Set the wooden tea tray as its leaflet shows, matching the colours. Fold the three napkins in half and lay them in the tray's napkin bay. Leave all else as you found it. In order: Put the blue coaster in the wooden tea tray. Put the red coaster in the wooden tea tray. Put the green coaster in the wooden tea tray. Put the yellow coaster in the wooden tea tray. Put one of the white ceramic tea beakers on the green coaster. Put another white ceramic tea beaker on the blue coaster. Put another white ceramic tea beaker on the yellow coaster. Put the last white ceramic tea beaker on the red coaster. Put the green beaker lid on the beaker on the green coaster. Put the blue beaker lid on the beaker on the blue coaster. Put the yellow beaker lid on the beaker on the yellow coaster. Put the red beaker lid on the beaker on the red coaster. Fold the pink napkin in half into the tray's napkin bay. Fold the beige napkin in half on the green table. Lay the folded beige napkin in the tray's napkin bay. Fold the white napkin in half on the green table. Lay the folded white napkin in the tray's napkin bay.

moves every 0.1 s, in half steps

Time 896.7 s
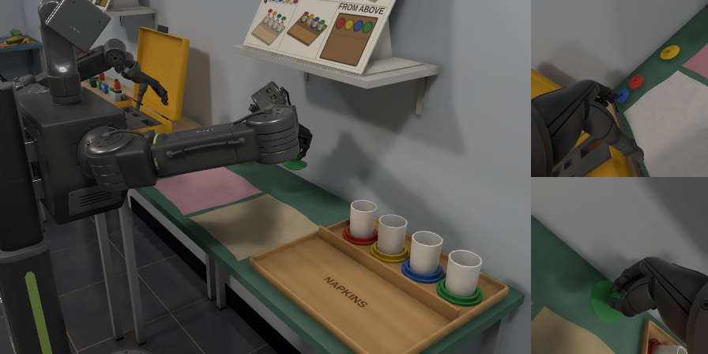C525 R519631570499600500581501559007t512529604i519548605m505548605r492536547l482535543e505584477 L406618653500600500419500441081t513510603i518411604m503410605r489410602l476412586e320602621

B500442501
B500449501
B500458501
B500469500
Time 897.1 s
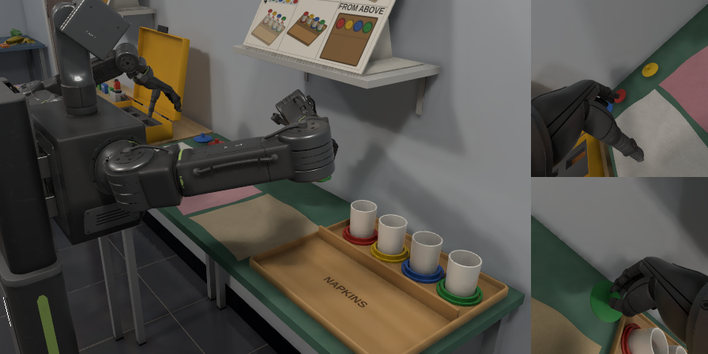C525 R534631549499600500581501559007t512529604i519548605m505548605r492536547l482535543e518584459 L421618631500600500420500441081t513510603i518411604m503410605r489410602l476412586e333602603

B500482500
hold
hold
hold
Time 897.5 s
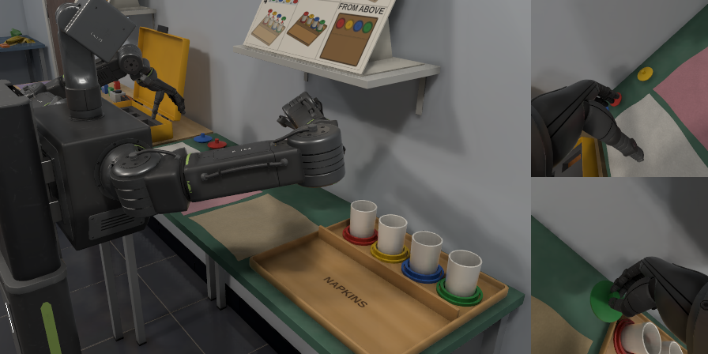C525 R537631546499600500581501559007t512529604i519548605m505548605r492536547l482535543e521584455 L423618628500600500420500441081t513510603i518411604m503410605r489410602l476412586e336602599

hold
hold
hold
hold
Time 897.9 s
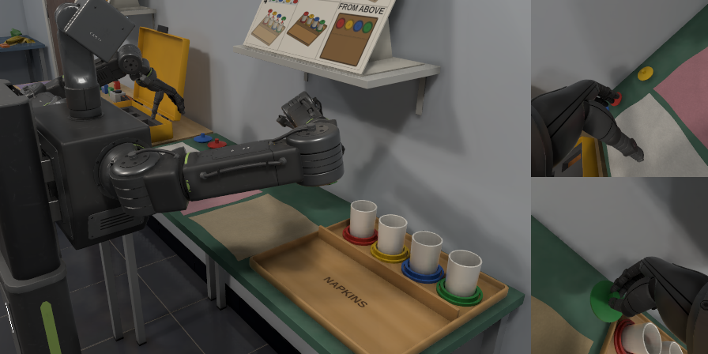C525 R537631546499600500581501559007t512529604i519548605m505548605r492536547l482535543e521584455 L423618628500600500420500441081t513510603i518411604m503410605r489410602l476412586e336602599

hold
R505498489
R512498479
R524498462
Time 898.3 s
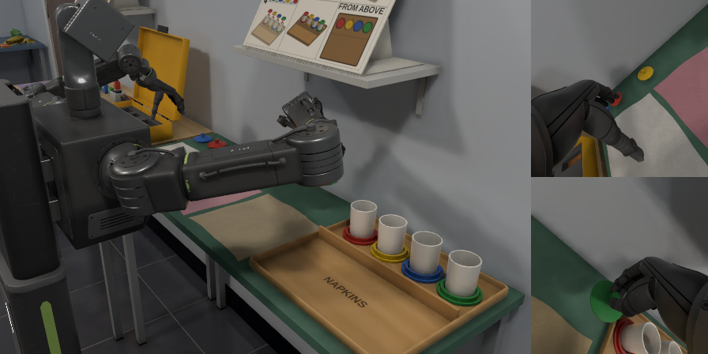C525 R537631545499600500581501559007t512529604i519548605m505548605r492536547l482535543e521585454 L423619628500600500420500441081t513510603i518411604m503410605r489410602l476412586e336602599

R535498448
R546498433t500510497i500495498
R553498421
R558500414
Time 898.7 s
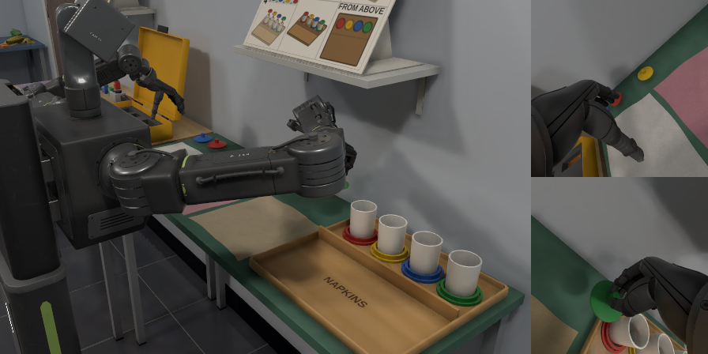C525 R544631536499600500581501559006t512529604i520547605m505548605r492536547l482535543e521586445 L423618628500600500420500441081t513510603i518411604m503410605r489410602l476412586e336602599

R560500411e489508427
R561498409e486508428
R563498410e484504433
R561498409
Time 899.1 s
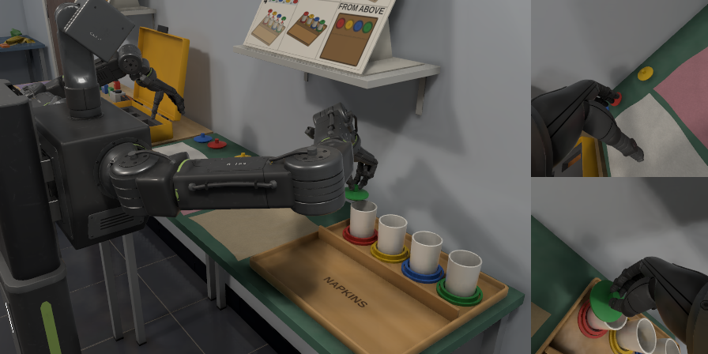C525 R554631522499600500581501559006t512529604i520547605m505548605r492536547l482535543e519588433 L423618628500600500420500441081t513510603i518411604m503410605r489410602l476412586e336602599

R563498410
R561498409
R560498411
R561500409
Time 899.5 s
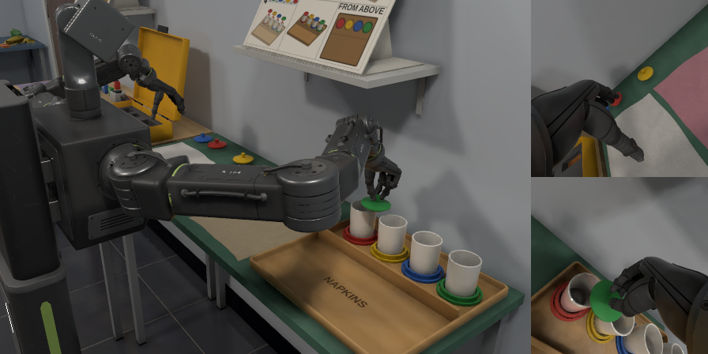C525 R564631508499600500580501559006t512529604i520547605m505548605r492536547l482535543e516589424 L423618628500600500420500441081t513510603i518411604m503410605r489410602l476412586e336602599

R560500411
R562498412499502497500
R560498411
R561498409e485504471
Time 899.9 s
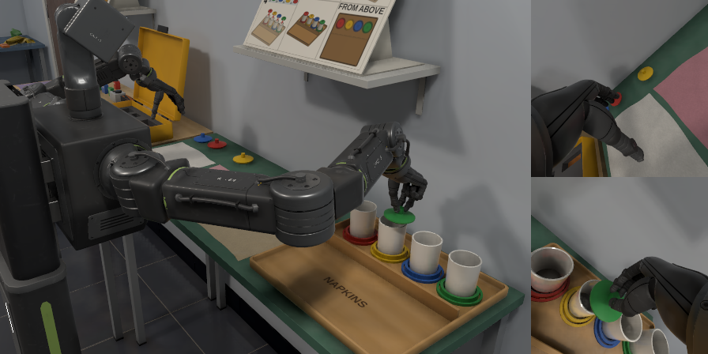C525 R574631494500600500581500559006t512529604i520547605m505548605r492536547l482535543e513591418 L423618628500600500420500441081t513510603i518411604m503410605r489410602l476412586e336602599

R561498409e487500476
R560498411
R560498411t502510498i499497499m500494497
R560498411
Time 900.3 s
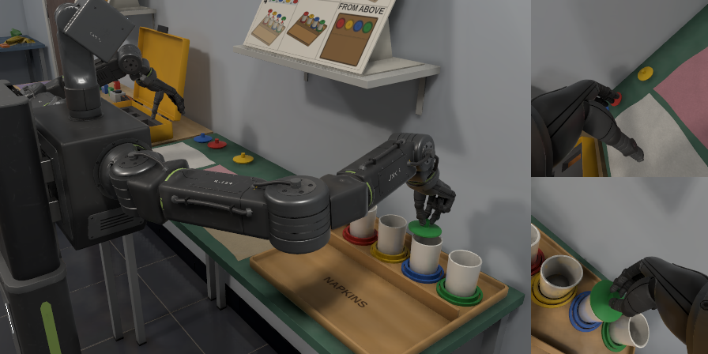C525 R584631479500600500581500559006t512529604i520547605m505548605r492536547l482535543e511592414 L423618628500600500420500441081t513510603i518411604m503410605r489410602l476412586e336602599

R559498413
R554498419
R547498429
R538498445
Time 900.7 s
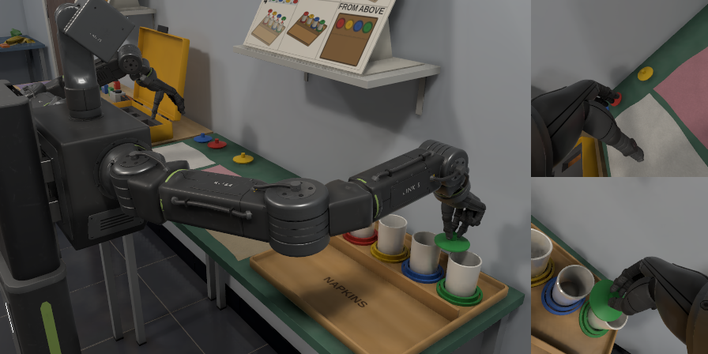C525 R593631466500600500581500559007t513529605i520547605m505548605r492536547l482535543e511593414 L424618628500600500420500441081t513510603i518411604m503410605r489410602l476412586e336602599

R527498460
R515498476
hold
R501498494
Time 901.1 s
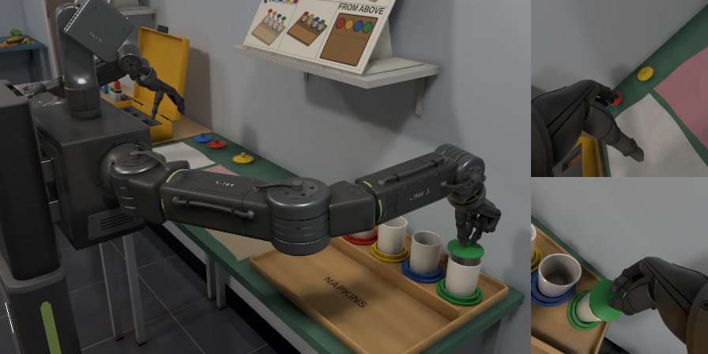C525 R597631461500600500581500559007t513529605i520547605m505548605r492536547l482535543e512593415 L424618628500600500420500441081t513510603i518411604m503410605r489410602l476412586e336602599

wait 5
R497498501
hold
hold
R497498501
hold
hold
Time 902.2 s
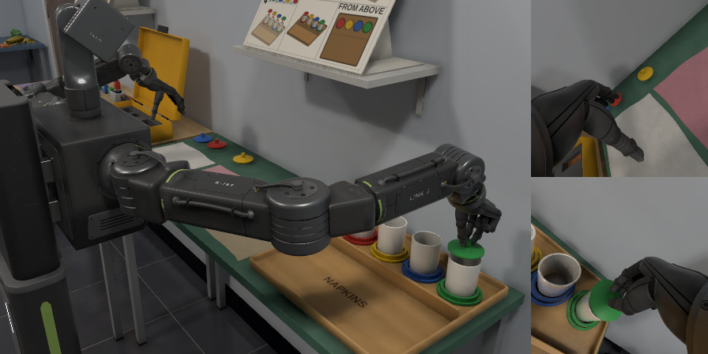C525 R597631461500600499581500559007t513529605i520547605m505548605r492536547l482535543e512593415 L424618628500600500420500441081t513510603i518411604m503410605r489410602l476412586e336602599

R498498499502500501500
hold
R498500499
R498506499t501511496
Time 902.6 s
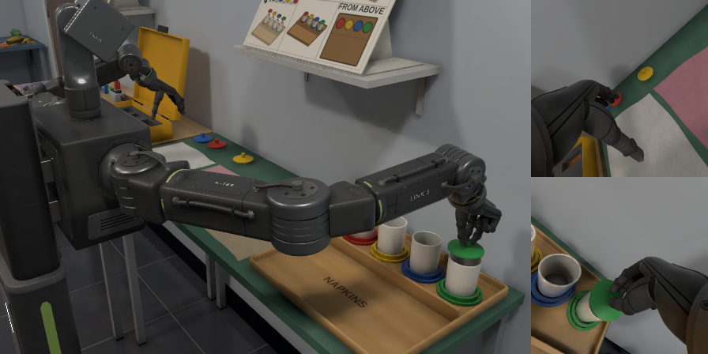C525 R597631461500600500581500559007t513529605i520547605m505548605r492536547l482535543e512593415 L424618628500600500420500441081t513510603i518411604m503410605r489410602l476412586e336602599

R498510499
R499512497
R499512497
R499510497
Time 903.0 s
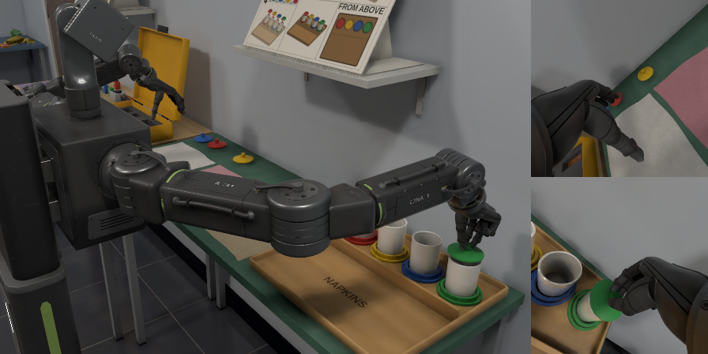C525 R597633461500600500581500559006t513529604i520548605m505548605r492536547l482535543e512594415 L424618628500600500420500441081t513510603i518411604m503410605r489410602l476412586e336602599

R498510499
R498508499
R498508499
R498508499
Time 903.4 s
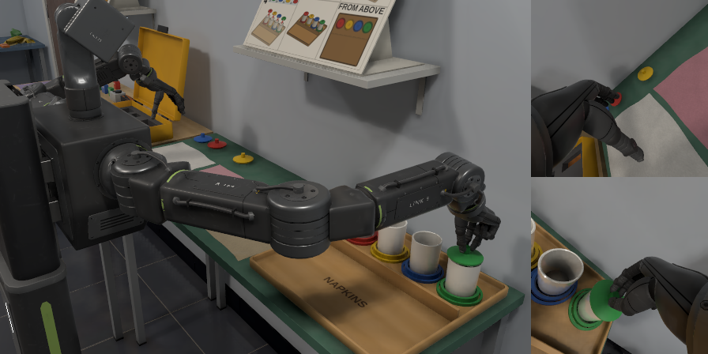C525 R597635461500600500581500559006t513529604i520548605m505548605r492536547l482535543e512594415 L424618628500600500420500441081t513510603i518411604m503410605r489410602l476412586e336602599

R498506499
R498504499
hold
hold
hold
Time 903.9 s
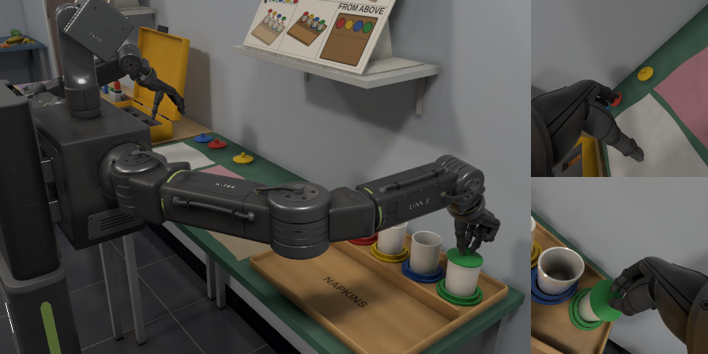C525 R597636461500600500581500559006t513529604i520548605m505548605r492536547l482535543e512594415 L424618628500600500420500441081t513510603i518411604m503410605r489410602l476412586e336602599

Rt500508498m500495498
Rt500503499i500499499m500498499
Rt500499500i500501500m500501500
Rt500499500i500502500
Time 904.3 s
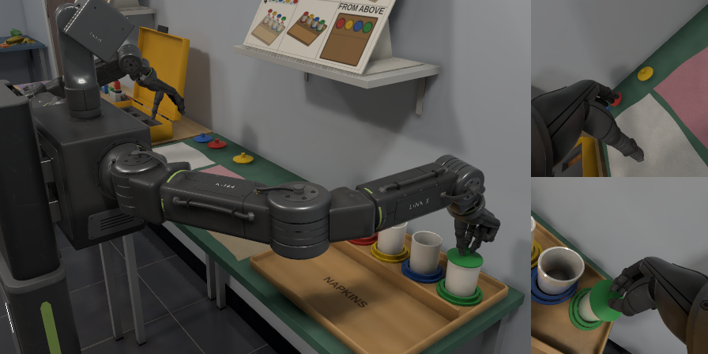C525 R597636461500600500581500559008t513528604i521548605m505549605r492536547l482535543e512594415 L424618628500600500420500441081t513510603i518411604m503410605r489410602l476412586e336602599

Rt500499500i500502500m500502500
Rt500498500i500503500m500502500
Rt500494500i500506500m500507500r500499501l500499501
Rt500489500i500512501m500512500l500499503
